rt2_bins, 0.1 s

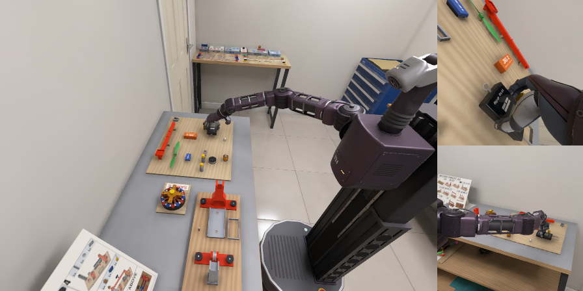R 625 -428 897, 0 -21 -98, 100 -1 0, 51, tips 13 6 104, 20 69 105, 6 69 105, -8 34 49, -18 34 44. Base. Camera 552 528 1614, 2 -75 -66, -100 -7 4

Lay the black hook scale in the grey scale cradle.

0 126 143 135 128 128 128 142 128 128 128 128 128 128 128 128 128 128 128 128 128 128 128 128 128 128
